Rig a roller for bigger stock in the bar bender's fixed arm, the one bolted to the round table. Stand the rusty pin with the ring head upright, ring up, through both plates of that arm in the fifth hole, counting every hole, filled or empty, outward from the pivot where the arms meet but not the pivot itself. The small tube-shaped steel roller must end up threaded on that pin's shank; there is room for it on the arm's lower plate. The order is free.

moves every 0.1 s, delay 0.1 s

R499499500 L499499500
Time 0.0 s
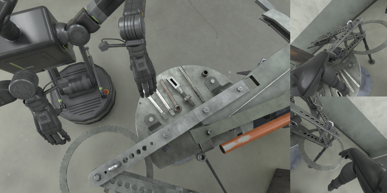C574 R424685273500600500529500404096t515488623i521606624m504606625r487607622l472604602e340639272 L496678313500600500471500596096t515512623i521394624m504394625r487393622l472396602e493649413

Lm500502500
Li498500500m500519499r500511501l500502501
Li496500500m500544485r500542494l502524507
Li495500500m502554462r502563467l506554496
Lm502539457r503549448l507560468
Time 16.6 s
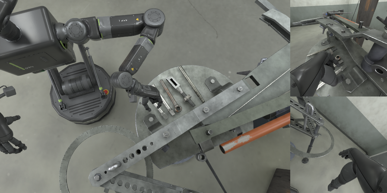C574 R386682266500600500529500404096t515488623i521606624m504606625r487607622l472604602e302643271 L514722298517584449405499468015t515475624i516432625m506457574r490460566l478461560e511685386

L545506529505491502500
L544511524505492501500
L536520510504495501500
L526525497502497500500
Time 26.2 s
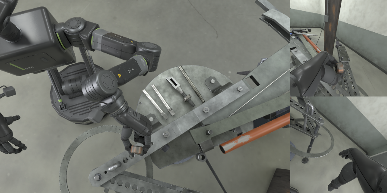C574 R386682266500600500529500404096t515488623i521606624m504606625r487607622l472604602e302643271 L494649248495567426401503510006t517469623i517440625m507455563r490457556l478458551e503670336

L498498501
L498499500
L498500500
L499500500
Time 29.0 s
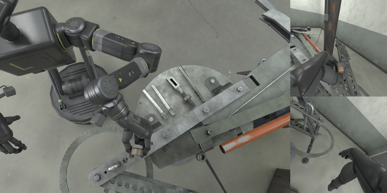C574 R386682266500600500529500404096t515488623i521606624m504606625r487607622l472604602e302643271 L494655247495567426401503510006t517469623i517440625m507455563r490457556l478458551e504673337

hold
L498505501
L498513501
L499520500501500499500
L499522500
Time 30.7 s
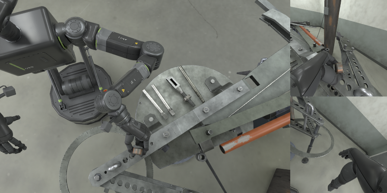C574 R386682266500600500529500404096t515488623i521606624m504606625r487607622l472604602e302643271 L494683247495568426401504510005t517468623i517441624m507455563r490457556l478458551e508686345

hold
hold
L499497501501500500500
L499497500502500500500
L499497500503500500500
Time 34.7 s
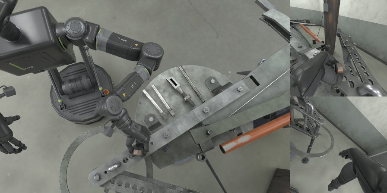C574 R386682266500600500529500404096t515488623i521606624m504606625r487607622l472604602e302643271 L494691246495571430401503510007t516470623i517440625m507455563r490457556l478458551e507689345

L499497502t500501500i500498500
Lt501501500i500499500
L499497503t501507500i500491500m500501504r500502504l500501503
L499497506t501512500i500485500m500501506
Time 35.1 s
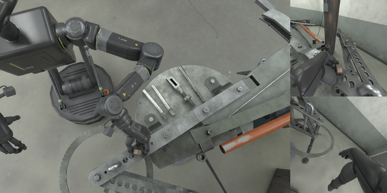C574 R386682266500600500529500404096t515488623i521606624m504606625r487607622l472604602e302643271 L494691246495571430401503510014t515474624i516435625m507455563r490457556l478458551e507689345

L500493520t500513500i499485499m500500506r500502507l501502506
L500489533t499506500i499494500m499500506r500500504l500501503e507493525
L497490537t499500500i499500500m499500505r500500504l500500503e508492529
L493495535t500501500i500499500m500501504l500500502
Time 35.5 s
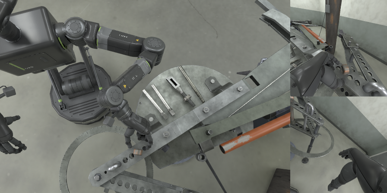C574 R386682266500600500530500404096t515488623i521606624m504606625r487607622l472604602e302643271 L495688255495571429401503510032t515486624i515421625m506456571r490459563l478460556e509688351

L487504535t500507500i500492500m500500502r500500502
L483507537499500500500t500510500i500489500m500500501
L479513534498500500500r500501501l501500501
L479515527497500500500
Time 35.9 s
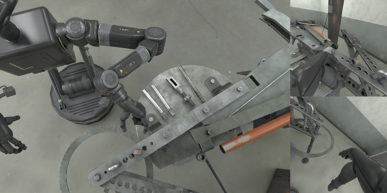C574 R386682266500600500529500404096t515488623i521606624m504606625r487607622l472604602e302644271 L490690270495570429401503510043t515493624i515412625m506456574r490459565l478460558e512687363

L482515519497501500500r500501501
L488511513498501500500l500501501
L493505507499500500500
hold
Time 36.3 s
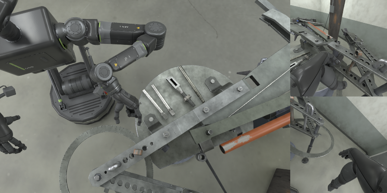C574 R386682266500600500529500404096t515488623i521606624m504606625r487607622l472604602e302644271 L484696277495567426401504510047t515495624i515411625m506456574r490460566l479461559e512688369

hold
hold
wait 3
L499499500
hold
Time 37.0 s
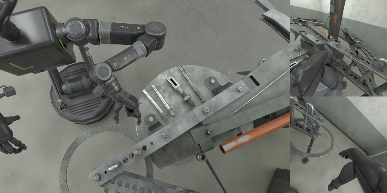C574 R386682266500600500529500404096t515488623i521606624m504606625r487607622l472604602e302644271 L483696277495567426401504510047t515495624i515411625m506456574r490460566l479461560e512688369

hold
hold
hold
hold
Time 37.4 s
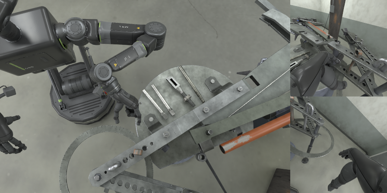C574 R386682266500600500529500404096t515488623i521606624m504606625r487607622l472604602e302644271 L484696277495567426401504510047t515495624i515411625m506456574r490460566l479461560e512688369

hold
hold
hold
hold
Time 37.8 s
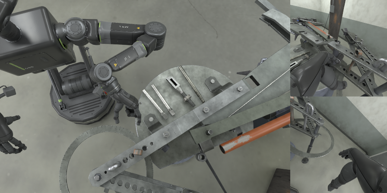C574 R386682266500600500529500404096t515488623i521606624m504606625r487607622l472604602e302644271 L484696277495567426401504510047t515495624i515411625m506456574r490460566l479461560e512688369

done
